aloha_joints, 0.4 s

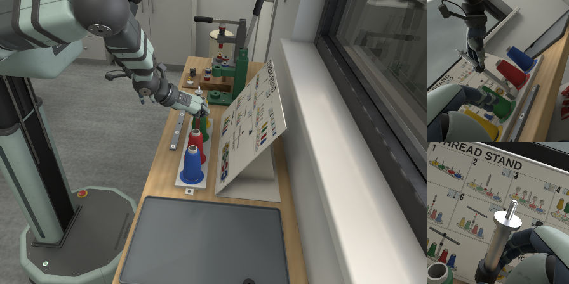R joints 113 14 42 119 24 48 18, 494 -5 918, 18 51 -84, 98 -19 10, 25, tips 13 22 104, 22 59 106, 6 59 106, -9 36 47. L joints 74 68 18 134 -57 7 -141, 301 164 837, 36 -34 -87, -64 58 -49, 81, tips 13 11 103, 20 -89 104, 5 -89 105, -8 -34 56. Torso joints 756. Base. Camera 559 -787 1430, -1 78 -62, 100 6 7
[1.299, 1.186, 0.317, 2.338, -0.989, 0.127, -2.465, 1.00, 0.013, 0.011, 0.103, 0.020, -0.089, 0.104, 0.005, -0.089, 0.105, -0.008, -0.034, 0.056, 1.968, 0.242, 0.725, 2.076, 0.413, 0.842, 0.315, 0.30, 0.013, 0.022, 0.104, 0.022, 0.059, 0.106, 0.006, 0.059, 0.106, -0.009, 0.036, 0.047, 0.756, 0.000, 0.000, 0.000]

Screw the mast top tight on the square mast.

[1.307, 1.191, 0.314, 2.339, -0.983, 0.125, -2.461, 1.00, 0.013, 0.010, 0.103, 0.020, -0.089, 0.104, 0.005, -0.089, 0.105, -0.008, -0.033, 0.056, 2.019, 0.332, 0.525, 1.909, -0.122, 0.282, -0.344, 0.47, 0.013, 0.016, 0.104, 0.020, 0.065, 0.105, 0.006, 0.064, 0.105, -0.009, 0.034, 0.054, 0.755, 0.000, 0.000, 0.000]
